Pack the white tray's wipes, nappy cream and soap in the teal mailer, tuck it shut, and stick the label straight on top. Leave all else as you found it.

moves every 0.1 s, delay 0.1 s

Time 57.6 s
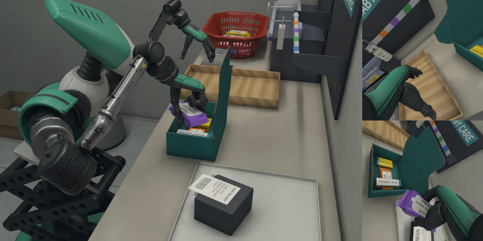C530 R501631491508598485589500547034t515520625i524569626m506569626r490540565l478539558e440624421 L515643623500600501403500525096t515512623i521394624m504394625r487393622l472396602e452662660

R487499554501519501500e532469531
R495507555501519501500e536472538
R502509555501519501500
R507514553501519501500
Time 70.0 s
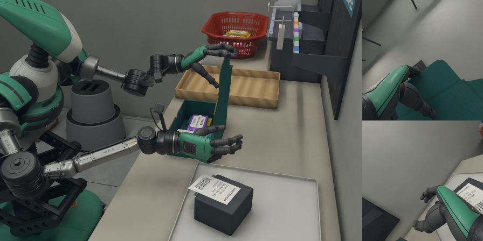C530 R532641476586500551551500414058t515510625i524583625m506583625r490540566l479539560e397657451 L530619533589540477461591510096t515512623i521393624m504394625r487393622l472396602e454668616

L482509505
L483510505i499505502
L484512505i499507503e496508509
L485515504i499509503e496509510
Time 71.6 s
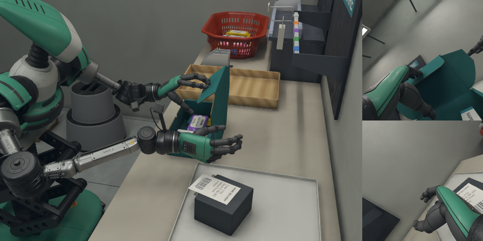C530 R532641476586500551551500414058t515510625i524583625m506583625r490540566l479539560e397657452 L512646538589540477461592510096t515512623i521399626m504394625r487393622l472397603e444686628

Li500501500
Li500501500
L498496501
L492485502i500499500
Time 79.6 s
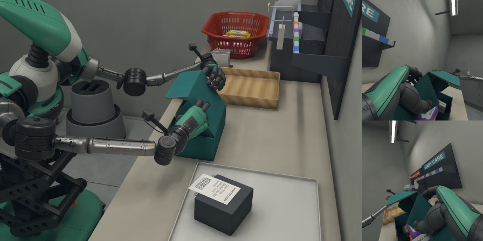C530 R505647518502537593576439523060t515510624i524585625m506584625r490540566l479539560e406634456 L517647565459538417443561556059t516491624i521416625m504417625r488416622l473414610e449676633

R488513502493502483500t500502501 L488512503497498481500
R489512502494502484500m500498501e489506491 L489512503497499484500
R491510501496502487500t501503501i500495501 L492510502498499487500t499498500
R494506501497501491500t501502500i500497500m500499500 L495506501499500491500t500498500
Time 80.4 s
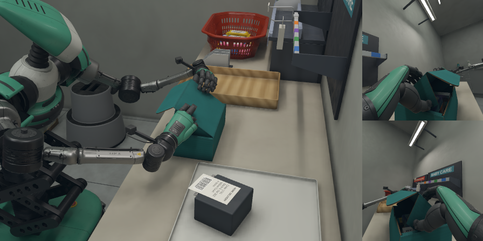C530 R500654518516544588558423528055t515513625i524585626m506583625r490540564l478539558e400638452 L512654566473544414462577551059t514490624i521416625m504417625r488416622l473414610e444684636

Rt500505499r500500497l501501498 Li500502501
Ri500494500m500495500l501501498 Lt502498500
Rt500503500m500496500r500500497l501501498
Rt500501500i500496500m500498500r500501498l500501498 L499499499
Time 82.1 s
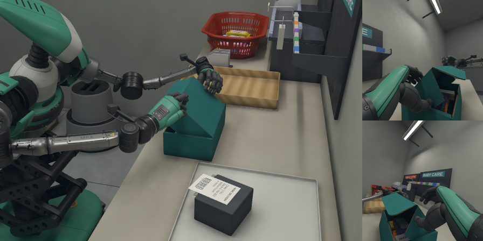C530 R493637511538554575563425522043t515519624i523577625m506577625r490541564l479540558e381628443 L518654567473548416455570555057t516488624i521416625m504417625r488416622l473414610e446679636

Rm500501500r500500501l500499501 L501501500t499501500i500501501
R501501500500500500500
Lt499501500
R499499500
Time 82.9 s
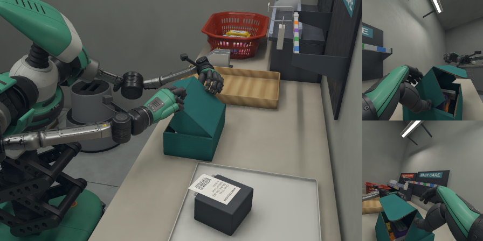C530 R493636511539555574563426522047t515516624i523578626m506578625r490541566l479539560e381628443 L518654567473548416455570555058t515489624i521416626m504417625r488416622l473414610e447679636

R487468516493513499500 L499500500
R485464526491516499500
R487469531491517499500 Li500502500
R492477531492515498500e492457517 L500500501500500501500
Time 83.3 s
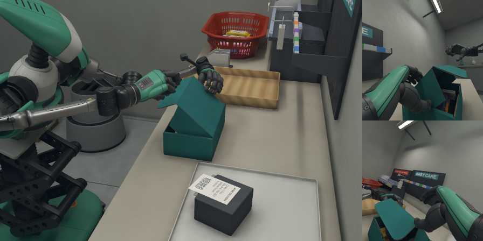C530 R488623520554562557567427516047t515516624i523578626m506578625r490541566l479539560e373613446 L518654567473548416455570555058t515489624i520417625m504417625r488416622l473414610e446679636

R495485530493513498500e503476513
R498493531493513499500e514487511 L500500500
R499500536491515500500e525489514
R501506540491517499500e535489520 L500500500
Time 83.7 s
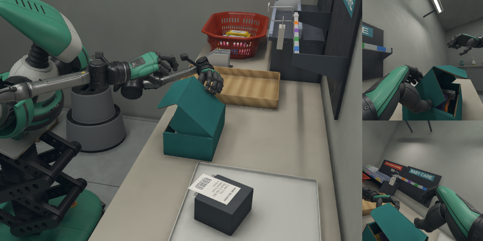C530 R487620532564566538568428511047t515516624i523578626m506578625r490541566l479539560e378605452 L518654567473548416454570555058t515490624i521417625m504417625r488416622l473414610e446679636

R504514538491517499500e543492525 Li501502500
R507521532491517498500e546497528
R508525524491517498500e545502528
R508525516493515499500 Li500502500
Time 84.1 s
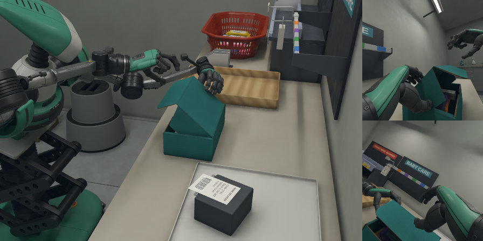C530 R489627544571569515569428505047t515516624i523578626m506578625r490541566l479539560e392602460 L518655567473548416454570555058t515490624i522417625m504417625r488416622l473414610e446679636

R507518508495511499500
R504511503496507499500
Li499502500
hold
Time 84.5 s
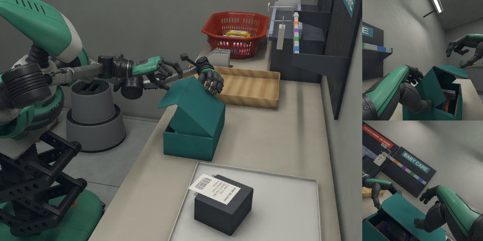C530 R492634547573568500568427500047t515516624i523578626m506578625r490541566l479539560e404603470 L518655567473548416454570555058t514490624i521417625m504417625r488416622l473414610e446679636

hold
R500500500
R500500500
hold
hold
R500500500 L500500501
hold
L500500500
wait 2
L500502500i500502501
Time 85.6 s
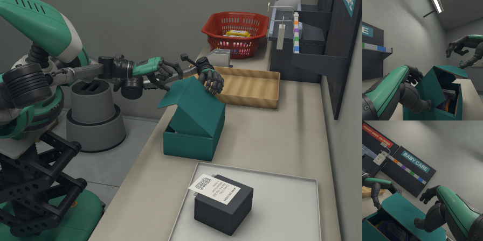C530 R492634547573568500568427500047t515516624i523578626m506578625r490541566l479539560e404603470 L518655568473547416454570555058t515490624i521417625m504417625r488416622l473414610e447679636

L500504500
L499505500
L499506500t500501500i500503500
hold
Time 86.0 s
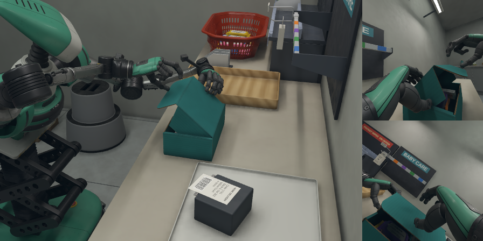C530 R492634547573568500568427500047t515516624i523578626m506578625r490541566l479539560e404603470 L518656568473547416454570554056t516487624i521415626m504416625r488416622l473414610e446680636

L500505499t499504500i499505499
L500505499i499505499
Lt498506500i499506499
Lm500501500
Lt497507501
Lt497508501i500506500
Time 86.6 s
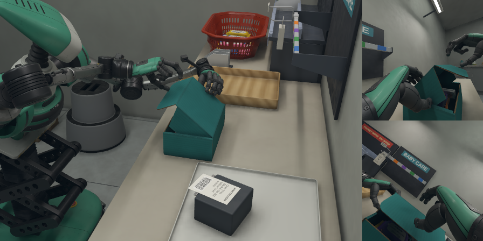C530 R492634547573568500568427500047t515516624i523578626m506578625r490541566l479539560e404603470 L518656568473547416454570555055t517486624i521416625m504416625r488416622l473414610e446680636

R504506498 L500506499t496509500
R508513496 Lt496510500m500502500
R511519496 L500507498t496511499
R512520497e508509501 Lt495512499i499507500
R513520497e508508503 L500507498t495513499
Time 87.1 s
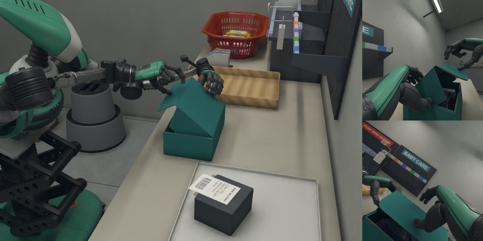C530 R495640546573568500568427500047t515516624i523578626m506578625r490541566l479539560e407606470 L518656568473547416454570555054t517485625i521417625m504417625r488416622l473414610e446680636

R514519496e508509502 L500507499t494514499
R509521497e507509501 L500508499m500499500
R502522499 Lt493516499i500502500
R496523501 Lt493517499
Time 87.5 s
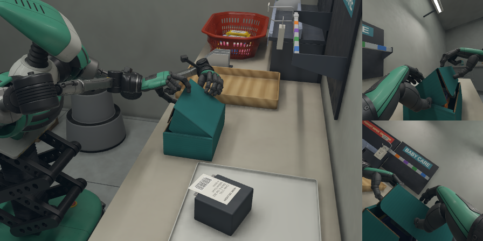C530 R499648544573568500568427500047t515516624i523578626m506578625r490541566l479539560e410610470 L518656568473547416454570555050t517485624i520421625m504417625r488416622l473414610e446680636

R494521502500500502500t500499501 Lt492519499i500497500
R496515502500500507500i500498500 L500507498t492520499i500496500
R500508502500500512500 Lt491520499
R502503502500500515500i500497499e496488504 Lt491520499i501498500
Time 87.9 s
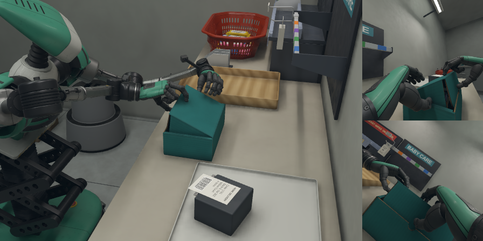C530 R496655545569572500572431500049t515515625i523580626m506578625r490541566l479539560e411611470 L518656568473547416454570555052t517485624i520418625m504417625r488416622l473414610e446680636

R502502502500500515500t500501499i500497499
R502501502500499511500i501497499 Lt491521498
R501501502500499507500 Li500499500
R501500500500500504500i501497500 Lt491521497
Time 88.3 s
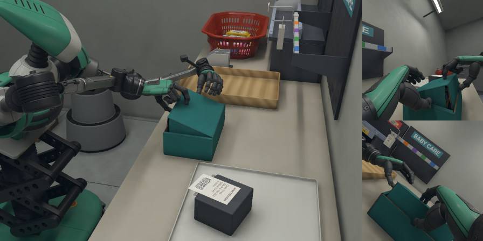C530 R496656546555583500583445500047t515516624i524578625m506578625r490541566l479539560e410608472 L518656568473547416454570555053t516485624i521417625m504417625r488416622l473414610e446680636

R501501501
hold
L500508498t491519497
L501508499t491518497
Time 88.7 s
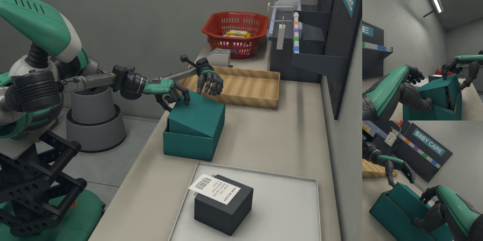C530 R496656546553585500585447500047t515516624i524578625m506578625r490541566l479539560e410608472 L518656568473547416454570555055t516486623i521417625m504417625r488416622l473414610e446680636

Ri500497500 L502505503t492516497
Ri500497501 L503500509t492514498
R501502500500500502500i499497501 L504493515t492512498
R500502500500500505500 L505485517t498502501
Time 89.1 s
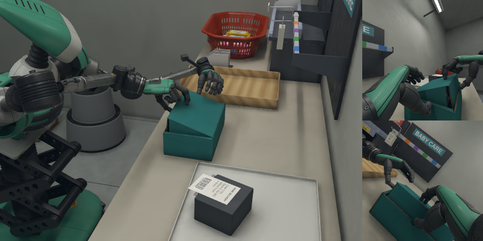C530 R496656546553585500585447500047t515516624i524577625m506578625r490541566l479539560e410608472 L519656570472548417454569555065t510497621i521417625m504417625r488416622l473414610e446679637

R498502500499500509500 L503481514t505492503
R497503501499500512500i500499500 L502485510t506491503
R496506501500500512500 L502493506
R495508501500500510500i500498499e500497503
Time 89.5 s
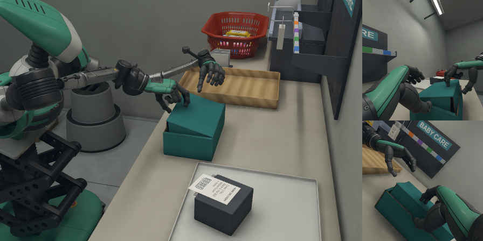C530 R495658546539592500592461500047t515516624i524578626m506578625r490541566l479539560e410607473 L520649576473548416454570555059t514490624i521417625m504417625r488416622l473414610e448675638

R494511502i500498499e501499502
R494512502500500502500e501500501
R495513502
R496514501m500498500
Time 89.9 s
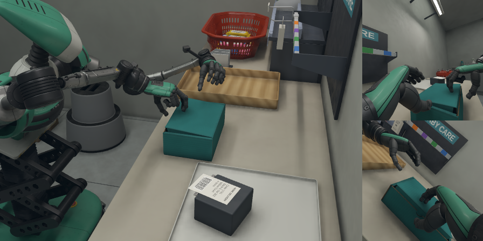C530 R492662547535594500594465500047t515516624i524577625m506579625r490541566l479539560e410606474 L520649576473548416454570555058t515489624i521417625m504417625r488416622l473414610e448675638

R498511500 L500500500
R499505500i500501500
hold
Rm500497500
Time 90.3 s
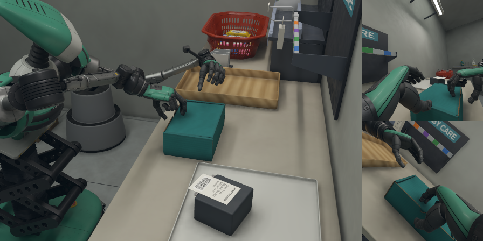C530 R492665547535594500594465500047t515516624i524577625m506579625r490541566l479539560e411608474 L520649576473548416454570555058t515489624i521417625m504417625r488416622l473414610e448675638

hold
R500502500m501496499
R500503500
hold
R500503500m500495500
hold
R499504500
hold
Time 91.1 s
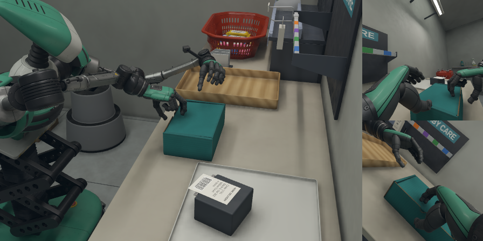C530 R492665547535594500594465500047t515516624i524577625m507579625r490541566l479539560e411608474 L520649576473548416454570555058t515489624i521417625m504417625r488416622l473414610e448675638

Rm500494500
hold
Rm499494500
R500503500t500501500i500499500m499495500
R500495500t500507500i500493500m500492500 L500491500
R500483499500500501500t500511500i500489500m500487500 L500479499501500499500t500498500i500502500m500502500r500502500
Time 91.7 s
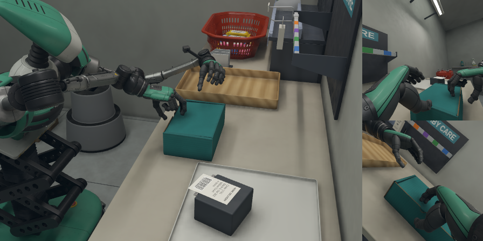C530 R492665547535594500594465500044t515517624i524576625m506577626r490541566l479539560e411608474 L520648576473547416454570555058t515489624i521417625m504417625r488416622l473414610e448675638

R501471487499504496500t500511500i500490500m500488499 L497464495505502497500t500493501i500507500m500507500r500507500l499506500
R502467473498508491500t500505499i500498500m500498499l500500499e483488490 L493455490510504494500t500488501i500512500m500512500r500512500l499510500
R503474459497509490500t500498500i500500501m500499500l500501500e480491485 L489456482514505491500t500489500i500512500m500512500r500512500l500509499
R504483451496509490500t500501500i500498500m500499500e479499478 L485464474515506491500t500490500i500512500m500512500r500512500l500509499
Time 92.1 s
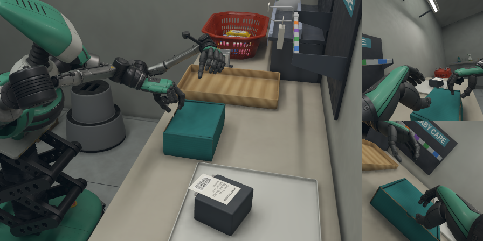C530 R493653537543590494590456493027t515526624i524568625m506568625r490541566l479539559e404604469 L518633572473560425462566565037t515479625i521427625m504428626r488427622l472423610e454663636

R504492446497509490500t500508499i499495499m500495499r500500499l500500499e481511473 L483476470516506491500t500490500i500512500m500513500r500512500l500510500
R504498445497509490500t500499500i500498499m500499500r500499500l501500500e483521470 L482489469516506491500t500490500i500512500m500512500r500512500l500512500
R504503445497510490500t500499500i500499500e484522473 L483500472515506491500t500489500i500506500m500506500r500506500l500512500
R504506445496511489500t501507498i500495499m500496499r500500499l500500499e485518479 L485509476515506491500t500496500i500505500m500504500r500505500l500505500
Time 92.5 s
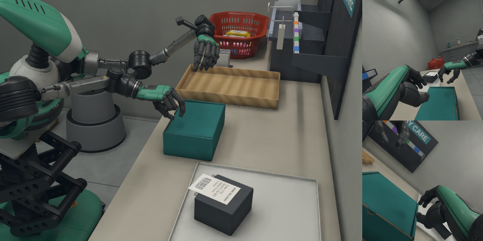C530 R495651513555582484581443484023t515527624i523565625m506566625r490540566l479539559e396610458 L511628560476579443477552582012t515468625i521441626m504441626r488440622l473436609e457653631

R503509446496511488500t500499500i500502500m500501500r500500501l500500501e486516483 L489518483515506491500t500498500i500501500m500501500l500504500
R503512447496512487500t500507499i500498499m500496499r500500499l500500499 L492523489515507491500t501496498i500504499m500503499
R503512447495512487500t499496502i500503501m500502501r500500501l500500501 L497527497516507492500t500498500i500501500m500501500
R503512447495512487500t500502500i500499500m500499500e493519489 L502527505516506491500
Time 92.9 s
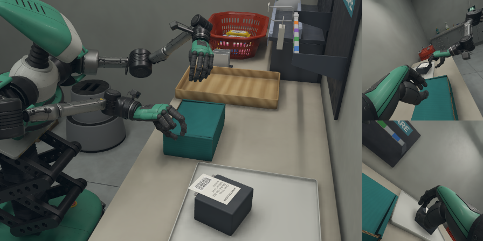C530 R497654490565570469565428475016t515532623i523563624m506563624r490540565l479539559e391618451 L508638556483592464491534593005t515463624i521444625m504443625r488442622l473440609e458650628

R504511448496512488500t500496501i500502501m500502501e492523488 L507524513515506491500m500499500e499496500
R503509449496511489500 L512521521515506491500e501488502
R502509458497508491500 L517516527515506492500
R502505471498505493500 L521508530515506492500
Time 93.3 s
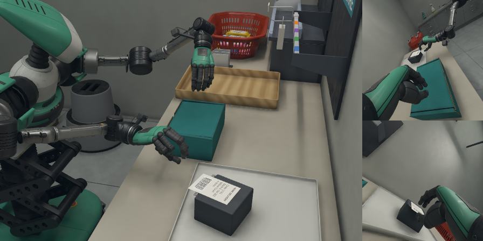C530 R498658470569558457550419471021t515529624i523565625m506565625r490540566l479539560e388625447 L512647563492598484501516599006t515464625i521443626m504443625r488442622l473440609e458648628

R500504485499503496500 L518505526512505493500
R500502495 L514501520508503495500
L508500512504501497500
hold
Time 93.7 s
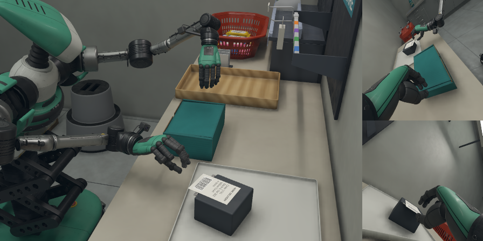C530 R499659465570554454545416471022t515528624i523565625m506565625r490540566l479539560e387628446 L520648573500600499508501600006t515464625i521443626m504442625r488442622l473440609e458639626

L500500500501500500500
hold
hold
R506504494500501500500e503507500
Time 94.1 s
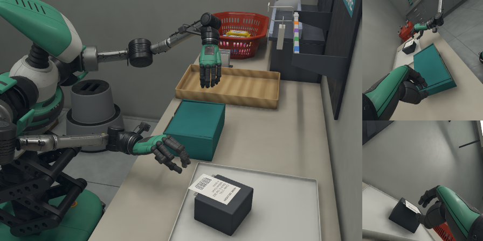C530 R499659465570554454545416471022t515528624i523565625m506565625r490540566l479539560e387628446 L520648574500600500508500600006t515464625i521443626m504442625r488442622l473440609e458639626

R513509488499502500500e506513500
R517513484e509512502
R517511484500501499500e510506504
R514507487500501499500
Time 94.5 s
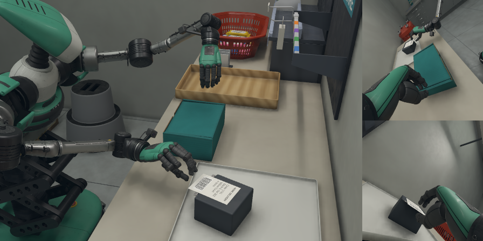C530 R505663459569554452544416470022t515528624i523565625m506565625r490540566l479539560e391632447 L520649573500600500508500600006t515464625i521443626m504442625r488442622l473440609e459639626

R512502491
R510500493
R509500493
R505500496
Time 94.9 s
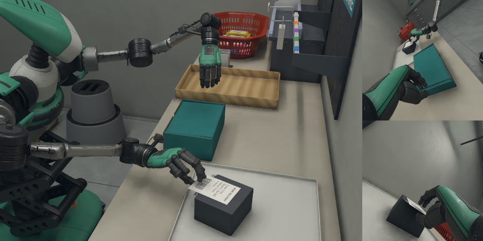C530 R510664455569553451544415470022t515528624i523565625m506565625r490540566l479539560e393633448 L520648573500600500508500600006t515464625i521443626m504442625r488442622l473440609e458639626

R502499499
R500499500
Rt500503500i500497500m500498500
Rt500505500i500495500m500495500
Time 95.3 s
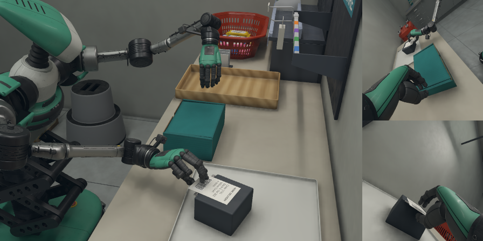C530 R511664455569553452544415470021t515529624i523565625m506565625r490540566l479539560e393633448 L520648574500600500508500600006t515464625i521443626m504442625r488442622l473440609e458639626

hold
Rt500504500i500495500m500495500
Rt500503500i500495500m500495500
Rt500503500i500495500m500495500
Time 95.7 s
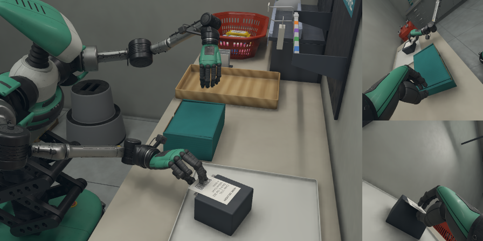C530 R511664455569553451544415470010t515534624i523559626m506559625r490540566l479539560e393633448 L520648573500600500508500600006t515464625i521443626m504442625r488442622l473440609e458639626

Rt500503500i500494500m500495500
Rt500504500i500494500m500495500
Ri500495500m500495500
Rt499500500i500498499m500499500
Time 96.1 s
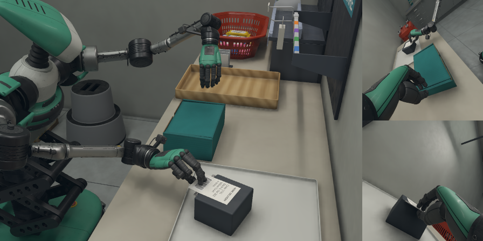C530 R510664455569553451544415470002t516537625i524553626m507553626r490540566l479539560e393633448 L520648573500600500508500600006t515464625i521443626m504442625r488442622l473440609e458639626

Rt500504498i499497498m500498498r500500499l500500499
Rt500506498i499497498r500500497l501500497
Rt500507498i499496499m500497499
Rt500505499i499495499r500500497
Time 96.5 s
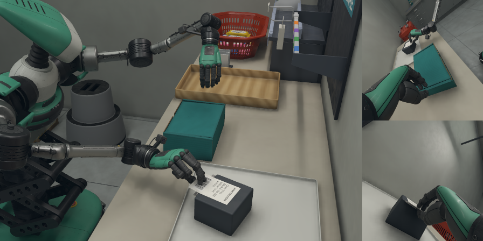C530 R511664455569553451544415470000t515538624i524553625m507553625r491540564l479539558e393633448 L520648573500600500508500600006t515464625i521443626m504442625r488442622l473440609e458639626

Rm499496499r500500497l500500498
Rl500500498
Rr499501498l500500498
R500500500r499501498l500501498
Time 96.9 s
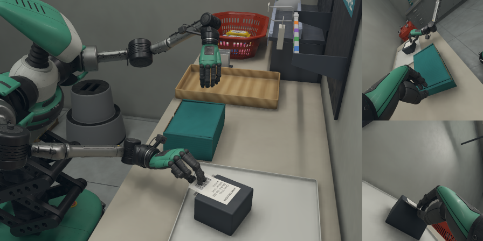C530 R510664455570553451544415470000t515538624i524553626m506553626r490540561l479539555e393633448 L520648574500600500508500600006t515464625i521443626m504442625r488442622l473440609e458639626

R501495499
R502489498
R503484498
R503480498
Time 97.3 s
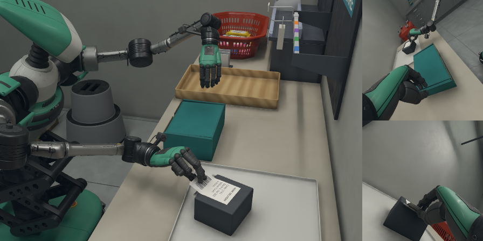C530 R511661455569553452544415470000t515539624i523551626m506552625r490541559l478540554e393632448 L520648574500600500508500600006t515464625i521443626m504442625r488442622l473440609e458639626

R502475498e498489501
R503472498
R505468497
R506466496
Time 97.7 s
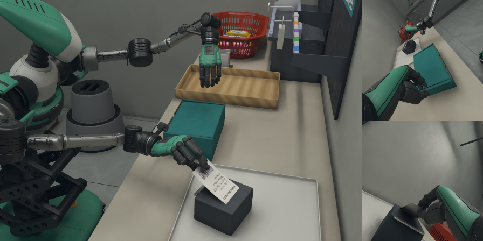C530 R513649453569553452544415470000t515539624i523551625m506551625r490541559l478540554e392628448 L520648574500600500508500600006t515464625i521443626m504442625r488442622l473440609e458639626

R507464496500499499500e499488502
R507467500500497500500e498487502
R503476510500491500500e493492499
R498486521500485499500
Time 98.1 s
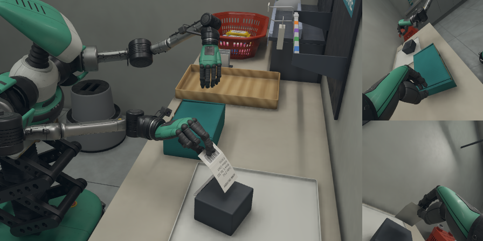C530 R516637453571553454545416471000t515539624i523551625m506551625r490541559l478540554e391624449 L520648573500600500508500600006t515464625i521443626m504442625r488442622l473440609e458639626

R496494527500481499500
R497496528500480500500
R497497528500480500500
R497498528500480500500
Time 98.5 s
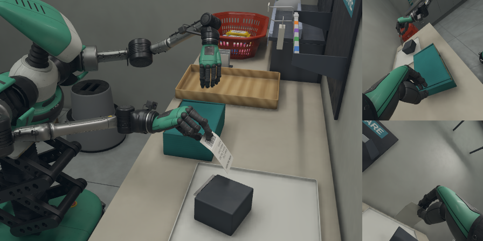C530 R515634467582553477551415486000t515539624i523551625m506551625r490541559l478540554e385625446 L520648573500600500508500600006t515464625i521443626m504442625r488442622l473440609e458639626

R497500528500480500500e492502497
R497500528500480500500
R497500528501480500500
R498500528501480500500
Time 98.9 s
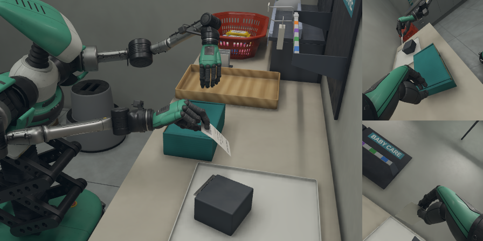C530 R514634480585553501553415501000t515539624i523551625m506551625r490541559l478540554e382627444 L520648573500600500508500600006t515464625i521443626m504442625r488442622l473440609e458639626

R498500528500480500500
R498500528500480500500
R498500528500480500500t501505499r500501499
R499501527500481500500
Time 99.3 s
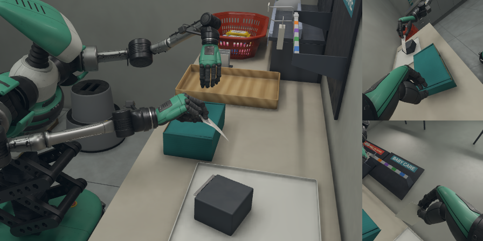C530 R513635493580554526551416517000t515539624i523551625m506551625r490541559l478540554e384633444 L520648573500600500508500600006t515464625i521443626m504442625r488442622l473440609e458639626

R499501527500481500500
R499501528501480500500
R499501528501480500500
R499501528501480499500
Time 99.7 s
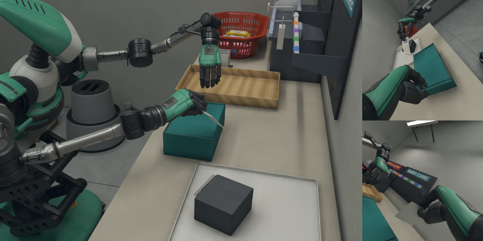C530 R513636505570554547545416530000t515539624i523551625m506552625r490542559l478540554e391644446 L520648573500600500508500600006t515464625i521443626m504442625r488442622l473440609e458639626

R499500529500480499500
R499501530500480500500
R500501530500480500500e527510519
R500501529501480500500
